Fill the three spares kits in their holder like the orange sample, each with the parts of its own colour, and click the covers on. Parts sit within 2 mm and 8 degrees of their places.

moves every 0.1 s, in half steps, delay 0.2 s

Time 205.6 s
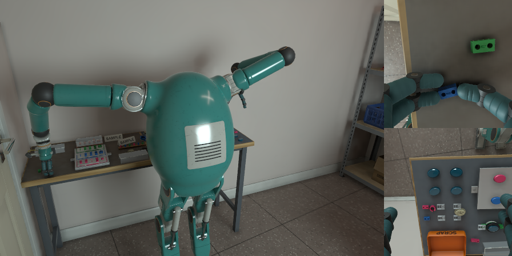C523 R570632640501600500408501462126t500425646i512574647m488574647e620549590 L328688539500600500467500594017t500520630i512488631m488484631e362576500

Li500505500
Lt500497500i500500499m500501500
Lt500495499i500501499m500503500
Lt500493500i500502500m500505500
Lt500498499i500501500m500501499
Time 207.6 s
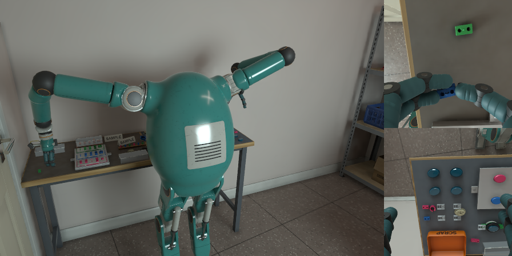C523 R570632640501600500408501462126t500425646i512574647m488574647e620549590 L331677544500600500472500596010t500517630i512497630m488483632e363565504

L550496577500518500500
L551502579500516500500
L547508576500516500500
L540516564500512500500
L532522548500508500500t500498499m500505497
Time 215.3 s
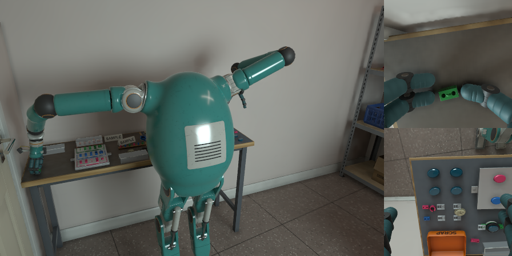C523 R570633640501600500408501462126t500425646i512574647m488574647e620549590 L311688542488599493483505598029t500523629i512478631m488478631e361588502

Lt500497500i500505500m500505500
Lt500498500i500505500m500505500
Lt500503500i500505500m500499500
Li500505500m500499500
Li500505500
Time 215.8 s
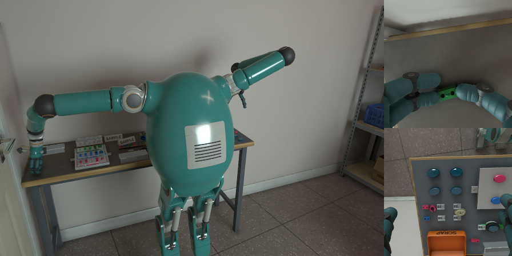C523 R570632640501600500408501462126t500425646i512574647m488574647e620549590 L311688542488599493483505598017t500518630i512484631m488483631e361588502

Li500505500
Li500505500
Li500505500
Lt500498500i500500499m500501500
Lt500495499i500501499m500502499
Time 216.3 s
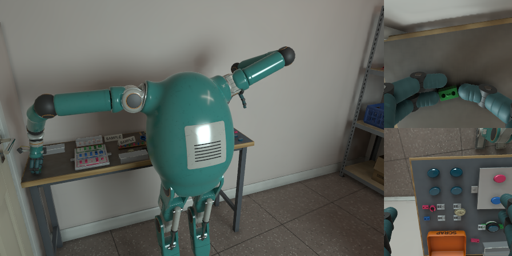C523 R570632640501600500408501462126t500425646i512574647m488574647e620549590 L311688542488599493483505598017t500521629i512491631m488483630e361588502

Lm500503499
hold
Li500501499m500503499
L501498502t500498499
L500494500i500501500
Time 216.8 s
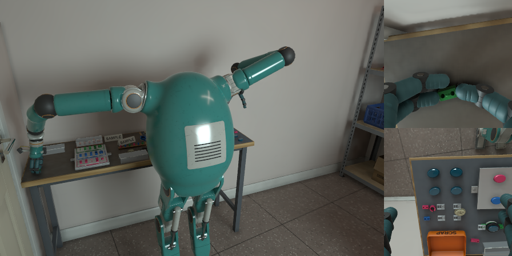C523 R570632640501600500408501462126t500425646i512574647m488574647e620549590 L311688542488599493483505598012t500517629i512493630m488483630e361588502

L500488500i500501500
L500482500m500504499
L500478500
L500486500
hold
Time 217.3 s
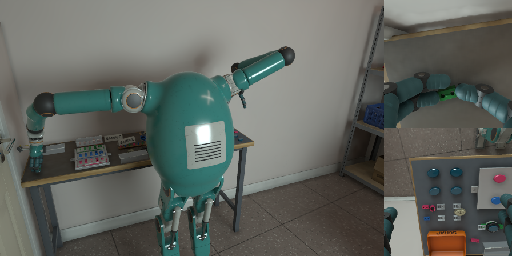C523 R570632640501600500408501462126t500425646i512574647m488574647e620549590 L311685542488599493483504598011t500517629i512494629m488483630e361585502

hold
L501486504
L507472512
L522466532500502500500
L534466553500504500500
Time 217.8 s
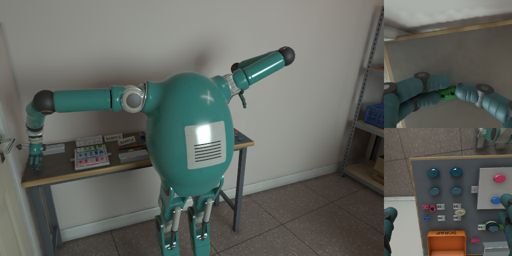C523 R570632640501600500408501462126t500425646i512574647m488574647e620549590 L311682542488599493483505598011t500517629i512495629m488483631e361583502

L543472571500506500500
L548482582500508500500
L552490587500508500500
L554496586500508500500
L554500586500508500500
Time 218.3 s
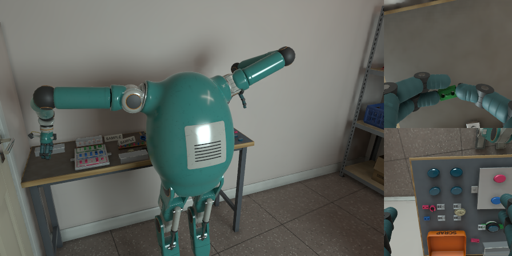C523 R570632640501600500408501462126t500425646i512574647m488574647e620549590 L321675558488599494488505599011t500517629i512495629m488483631e360581505

L554502586500508500500
L552504587500508500500
L551508585500506500500
L543516571500504500500
L533520556502504499500
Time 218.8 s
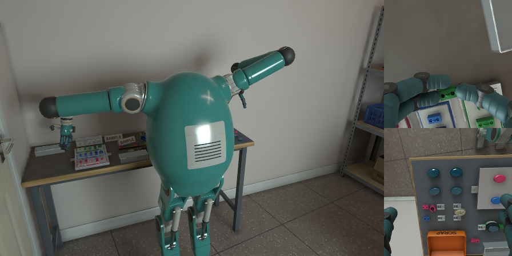C523 R570632640501600500408501462126t500425646i512574647m488574647e620549590 L335675582487599495495505600011t500517629i512495629m488483631e358595516

L519522531
L509522512
L503516501
L500506500
hold
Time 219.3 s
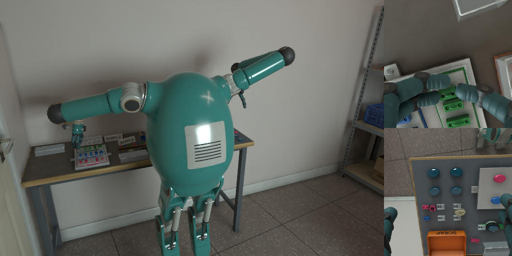C523 R570632640501600500408501462126t500425646i512574647m488574647e620549590 L343680595487599495498504600011t500517629i512495629m488483631e359604526

hold
L500502500
L499504498501502502500
L499506498
L500506500
L500506500
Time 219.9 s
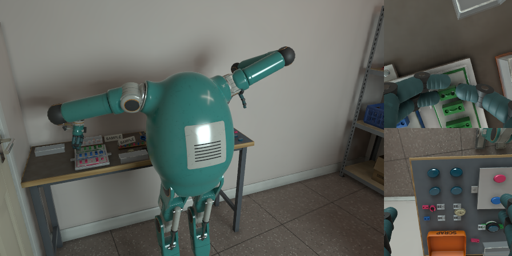C523 R570632640501600500408501462126t500425646i512574647m488574647e620549590 L343681594486599496499504600011t500517629i512495629m488483631e359604526

L500506500
L500506500
L500506500
L500504500
hold
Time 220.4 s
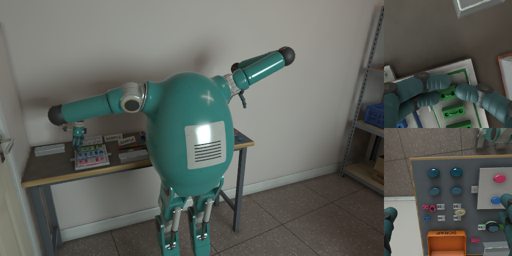C523 R570632640501600500408501462126t500425646i512574647m488574647e620549590 L343683595487599496499504600011t500517629i512495629m488483631e360605526

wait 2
Lt500499500m500502499
Lt500499500m500501500
Lt500502500i500498500m500498500
Lt500503500i500497500m500497500
Lt500505500i500495500m500496500
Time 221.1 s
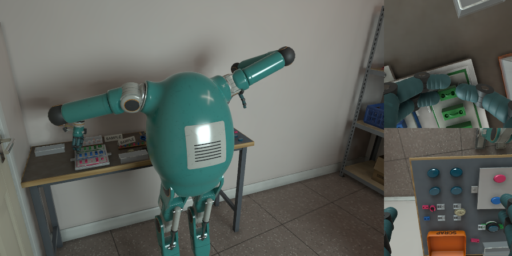C523 R570632640501600500408501462126t500425646i512574647m488574647e620549590 L343683594487599496499504600012t500518630i512495629m488483631e360606526

Li500490501m500495500
Lt500501500i500489501m500499500
Li500491501
hold
Li500497500
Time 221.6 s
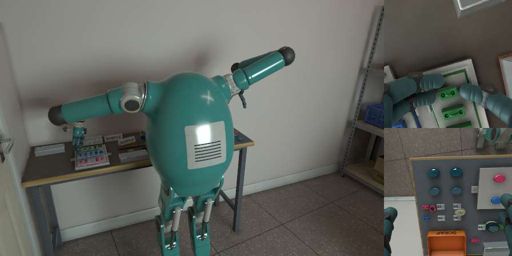C523 R570632640501600500408501462126t500425646i512574647m488574647e620549590 L343683595487599496499504600023t500522630i512486630m488479631e360606526

hold
hold
L500492500
L502478499
L517466504499500498500t500499500m500501500
L541460512t500497499i500502499m500502499
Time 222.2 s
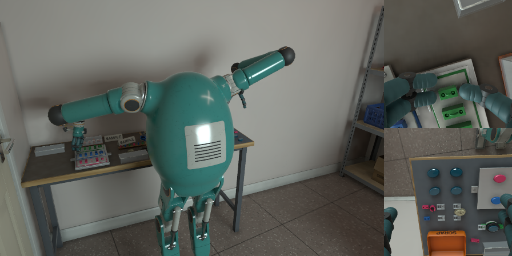C523 R570633640501600500408501462126t500425646i512574647m488574647e620549590 L343683594487599496499504600024t500521630i512480630m488480631e360605526

L565466517499500498500t500499500i500501500m500501500
L584476520501500497500t500498499i500502500m500502499
L596486524500500496500t500498499
L597492526500500496500
L597494526502500495500t500501500
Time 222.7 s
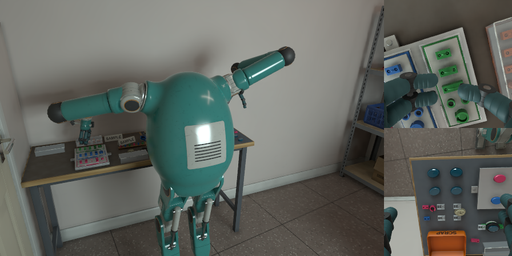C523 R570632640501600500408501462126t500425646i512574647m488574647e620549590 L357674598488599496499504600022t500520629i512481630m488481630e359603527

L598498523501500493500t500499500i500502500m500502500
L598500523t500501501i500501500m500500501
L598500525502498495500t500498500i500502500m500501500
L597500526502498495500t500501501i500500501m500499501
L597502526501500493500t500498500i500501500m500501500
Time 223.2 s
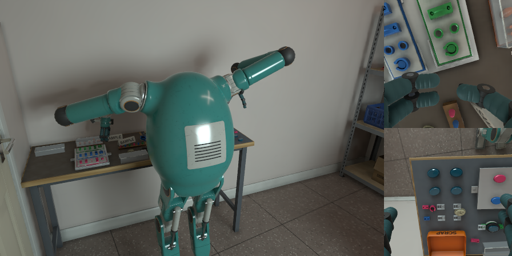C523 R570632640501600500408501462126t500425646i512574647m488574647e620549590 L384673605492600497499503600018t500518629i512483630m488483630e362611537

L597502526t500501500i500500501m500500501
L596502524500500496500t500499500m500501500
L598504525502500495500
L598506525e539518564
L589512523500500496500e536512559
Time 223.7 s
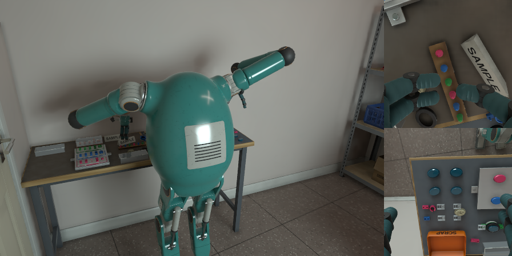C523 R570632640501600500408501462126t500425646i512574647m488574647e620549590 L411673612497600499498501600018t500518629i512483631m488483631e370620553

L570518519i500500499
L546522512
L522522506
L507520501
hold
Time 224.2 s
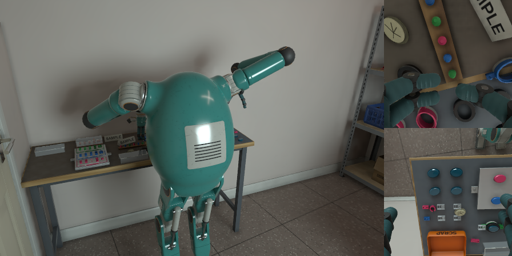C523 R570633640501600500408501462126t500425646i512574647m488574647e620549590 L432677617500600499498501600017t500517629i512484631m488483631e379625566

hold
hold
L498502501
L498504501
L499508503
L500508504
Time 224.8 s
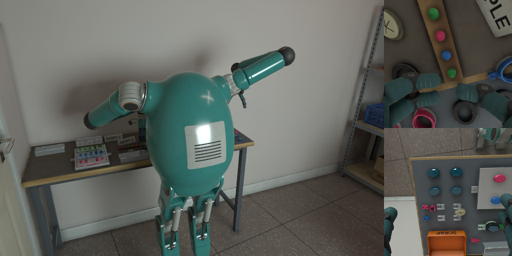C523 R570632640501600500408501462126t500425646i512574647m488574647e620549590 L433679618500600499498501600017t500517629i512483630m488483631e380627566

L499508503
L499508503502498499500
L499510503
L499510503500500500500
L500510500
